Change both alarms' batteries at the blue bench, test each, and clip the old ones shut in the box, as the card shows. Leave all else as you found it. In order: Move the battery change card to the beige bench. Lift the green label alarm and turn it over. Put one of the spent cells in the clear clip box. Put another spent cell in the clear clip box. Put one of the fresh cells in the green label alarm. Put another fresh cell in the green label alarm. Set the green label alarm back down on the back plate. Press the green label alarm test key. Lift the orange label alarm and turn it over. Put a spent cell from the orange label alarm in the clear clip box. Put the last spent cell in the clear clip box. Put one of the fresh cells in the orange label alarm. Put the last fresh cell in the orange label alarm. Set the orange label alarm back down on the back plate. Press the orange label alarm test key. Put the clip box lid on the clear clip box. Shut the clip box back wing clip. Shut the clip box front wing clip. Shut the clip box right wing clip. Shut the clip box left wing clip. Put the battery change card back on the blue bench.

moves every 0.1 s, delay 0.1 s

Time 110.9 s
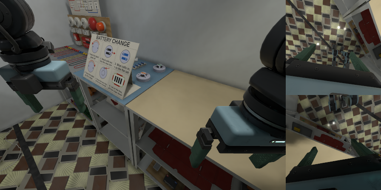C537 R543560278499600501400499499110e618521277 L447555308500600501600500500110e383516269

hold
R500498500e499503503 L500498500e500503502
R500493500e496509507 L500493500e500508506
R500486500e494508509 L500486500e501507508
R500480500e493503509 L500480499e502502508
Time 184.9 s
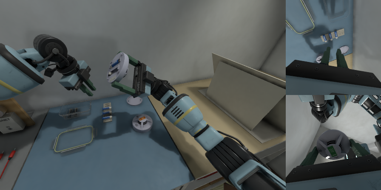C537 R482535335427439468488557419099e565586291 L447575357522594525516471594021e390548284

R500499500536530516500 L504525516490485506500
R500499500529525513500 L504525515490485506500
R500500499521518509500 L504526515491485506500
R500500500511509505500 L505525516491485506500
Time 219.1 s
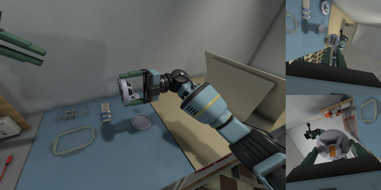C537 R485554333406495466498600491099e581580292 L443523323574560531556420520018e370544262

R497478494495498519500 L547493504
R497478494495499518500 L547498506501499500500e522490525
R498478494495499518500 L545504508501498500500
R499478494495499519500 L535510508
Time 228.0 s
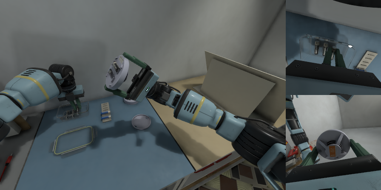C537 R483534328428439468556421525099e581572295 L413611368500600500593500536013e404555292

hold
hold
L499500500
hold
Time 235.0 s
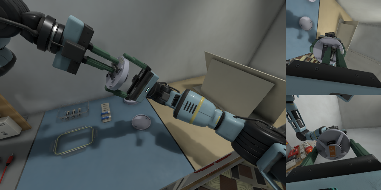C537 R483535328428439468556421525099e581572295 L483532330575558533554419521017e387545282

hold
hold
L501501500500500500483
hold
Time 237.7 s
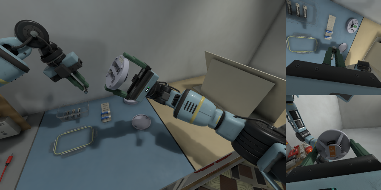C537 R483534328428439468556421525099e581572295 L442566353535593515587462533013e388546283

L469537525494500515500
L469537525495500515500
L471535524495500514500
L475530520496500512500
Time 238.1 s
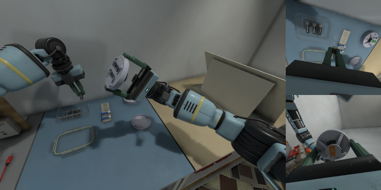C537 R483534328428439468556421525099e581572295 L428583364514599505593485535013e398546289

L482521516498500510500
L490511509499500506500
hold
hold
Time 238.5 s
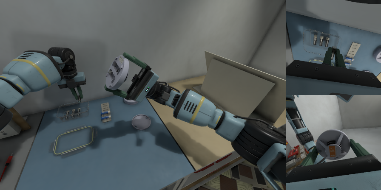C537 R483534328428439468556421525099e581572295 L420593371500600500594500535013e409546295

hold
hold
L501512500
L500525499500501500500
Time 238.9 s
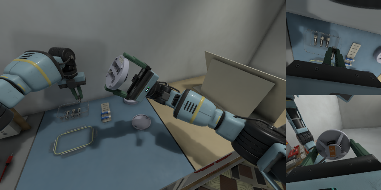C537 R483534328428439468556421525099e581572295 L420593371500600500594500535013e409546295

L499535499
L500538500
L501533500
L500522500501500500510
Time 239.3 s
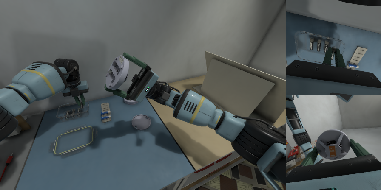C537 R483534328428439468556421525099e581572295 L420607371500600500594500535013e409553294

L500511500501500500504
hold
L500501500
hold
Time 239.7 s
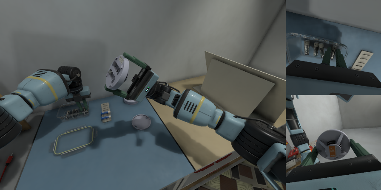C537 R483534328428439468556421525099e581572296 L420613371500600500594500535017e409556294

hold
L500489500
L500478500
L502468500500497500500
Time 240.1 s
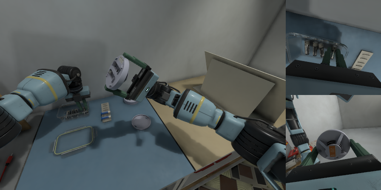C537 R483534328428439468556421525099e581572295 L420611371500600500594500535017e409555294

L505465499500493500500
L509474498500488500500
L512487497500484500500
L513495497500482500500
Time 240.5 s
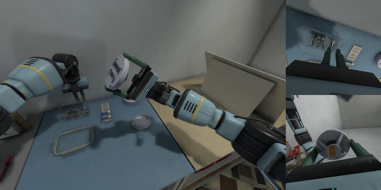C537 R483534328428439467556421525099e581572296 L422598370500600501590500544017e408550294

L513498497500481500503
L513500497500481500500
L514500497500482500500
L514500497500482500500
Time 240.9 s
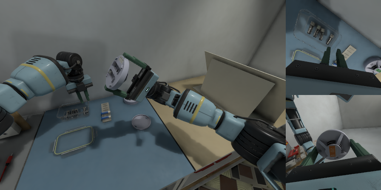C537 R483534328428439468556421525099e581572295 L428597369500600501574500568020e408550294

L513501497500482500500
L513501496500482500500
L513500496500482500500
L513500497500481500500
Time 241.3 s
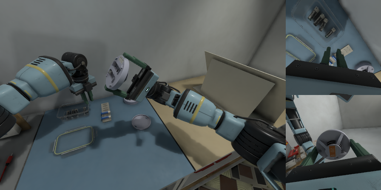C537 R483534328428439468556421525099e581572295 L434597367500600500552500585020e409550294

L513501497500481500500
L513501497500482500500
L513501497500482500500
L513500496500482500500
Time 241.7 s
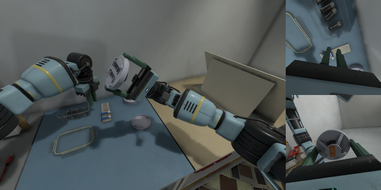C537 R483534328428439468556421525099e581572295 L439597366500600500526500597020e410551295

L513500496500481500500
L513500497500481500500
L513501497500482500500
L513500497500482500500
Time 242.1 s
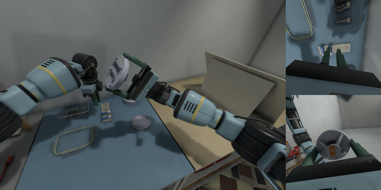C537 R483534328428439468556421525099e581572296 L445597364500600500498500600020e412552295

L513500497500482500503
L511500498500485500500
L508501498500489500500
L504501499500494500500
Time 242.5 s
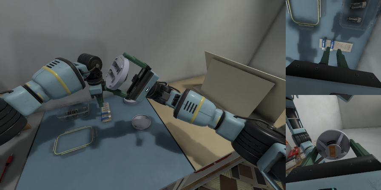C537 R483534328428439468556421525099e581572296 L450597363500600500472500596023e414553296

hold
L500500500
hold
hold
L502509500
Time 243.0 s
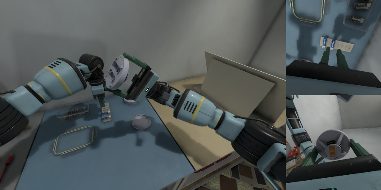C537 R483534328428439468556421525099e581572295 L452598363500600500467500594023e414553296

L505518501
L505526501
L504528501
L503525500
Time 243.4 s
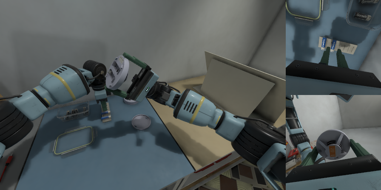C537 R483534328428439468556421525099e581572295 L453606363500600500467500594023e415556296

L501517500501500500500
L500509500
L500503500
hold
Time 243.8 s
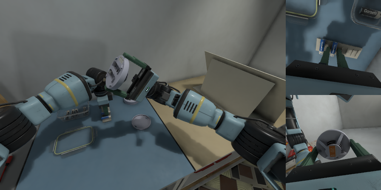C537 R483534328428439468556421525099e581572296 L454613364500600500467500594023e416560296

L500500500500500500477
hold
hold
hold
hold
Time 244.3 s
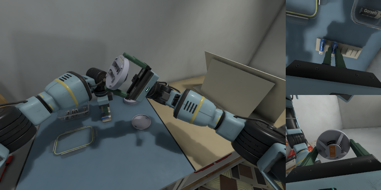C537 R483534328428439468556421525099e581572295 L454613364500600500467500594013e416560296

hold
L500489500
L500478499501501500500
L498468494504505499500
L495464488506510497500
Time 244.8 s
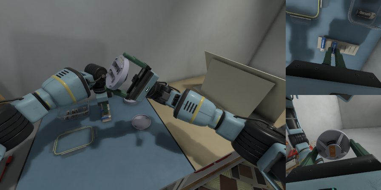C537 R483534328428439468556421525099e581572295 L454606363500600502469498595013e415558296

L492464484508513496500
L492468482509514495500
L493470482509514495500
L493470482509515495500
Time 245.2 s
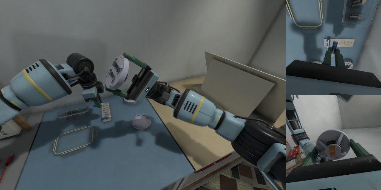C537 R483534328428439468556421525099e581572296 L451591356508599515487486598013e400554290

L493470482510515496500
L494470483510515496500
L497469483510515495500
L499469484509515495500
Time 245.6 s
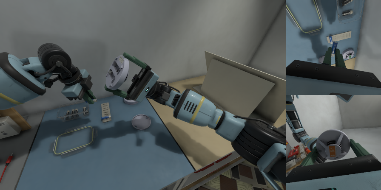C537 R483534328428439468556421525099e581572296 L448578348518595527508471595013e388552282

L500469484509515496500
L502468484510515496500
L505468485510514495500
L506469485510514495500
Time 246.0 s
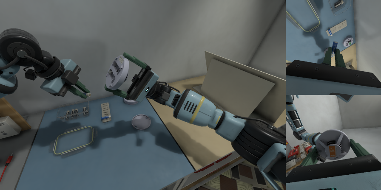C537 R483534328428439468556421525099e581572295 L448564340531588536527456586013e380549275

L508468486510515495500
L511467486509515496500e493493493
L513467487509515496500e496491496
L515467487510515495500
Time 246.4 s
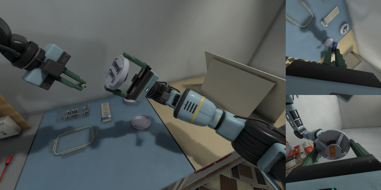C537 R483534327428439468556421525099e581572295 L452550334545580540541442570013e376546271

L516466487510515495500
L516467487510514495500
L518469488510514495500
L519473490510515496500
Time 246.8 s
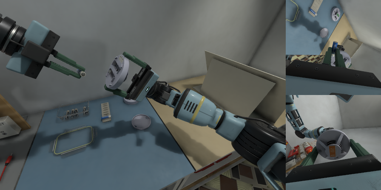C537 R483534327428439468556421525099e581572295 L459535328559570540550429550013e376544271

L520483495510515496500
L522493499510514495500
L521503503508512496500
L517508505506509497500
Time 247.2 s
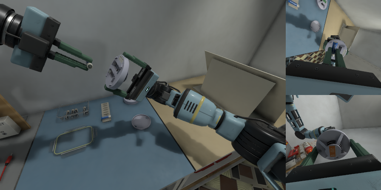C537 R483534327428439468556421525099e581572295 L468529326571561535554420527013e379545274

L509507503
L502502501501501500500
hold
hold
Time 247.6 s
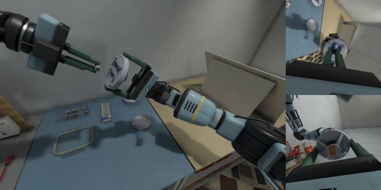C537 R483534327428439468556421525099e581572295 L472531327574558533554419520013e381548276

hold
L507502494496506498500
L513504488491512496500
L515506486489514496500
L515506487490513496500
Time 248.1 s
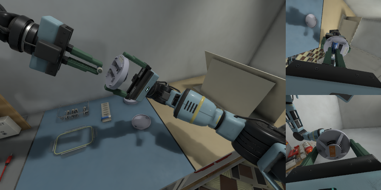C537 R483534327428439468556421525099e581572296 L475532325578558523554418521013e383549278

L513506493493509497500
L510506501496505499500
L505505506499502500500
L501503507501498501500
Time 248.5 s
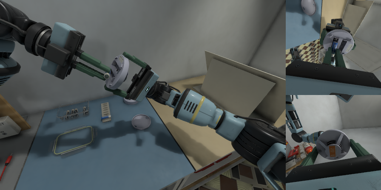C537 R483534327428439468556421525099e581572295 L480534322583556505554419522013e387552282

L501503505505492502500
L503503503509487503500
L503503501510486504500e490491492
L503502501509487504500
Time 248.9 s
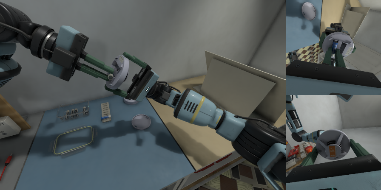C537 R483534328428439468556421525099e581572295 L481536324580557516554419522013e386552281

L502501501506490503500
L502501501503494501510
L501500501502498500506
hold
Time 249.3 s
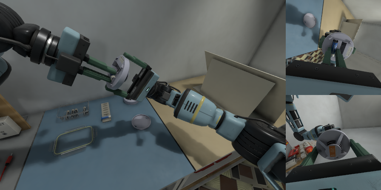C537 R483534328428439468556421525099e581572295 L482536324574558533554419522022e384549279

L501501500
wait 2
L500501500
L496498499
L492495497500500500488
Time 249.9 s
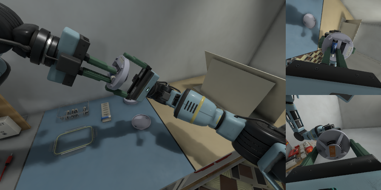C537 R483534328428439467556421525099e581572295 L482536324574558534554419522018e384549279

L493495498
L497498501
L501501504
L503503504
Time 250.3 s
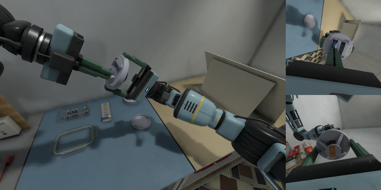C537 R483534327428439468556421525099e581572296 L480535323574558534554419522003e382548278

L505505503
L505504502
L504503501
L501502500500500500506
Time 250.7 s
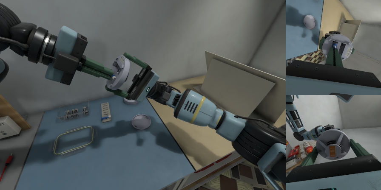C537 R483534328428439468556421525099e581572295 L481536324574558534554419522003e383549278

L493496500
L484490501500500500514
L479487504
L481489506
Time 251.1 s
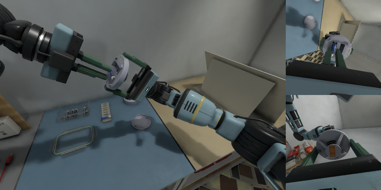C537 R483534327428439468556421525099e581572295 L478534325574558534554419522018e382548277

L489494505
hold
hold
hold
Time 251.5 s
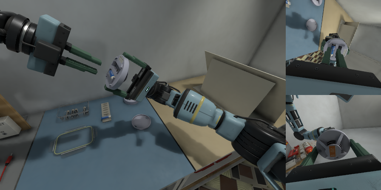C537 R483534327428439468556421525099e581572295 L472531326574558534554419522018e381548276

hold
L493497498499498500500
L485497497497496501500
L481507500494492503500
R500499500501501501500 L482518505492488504500
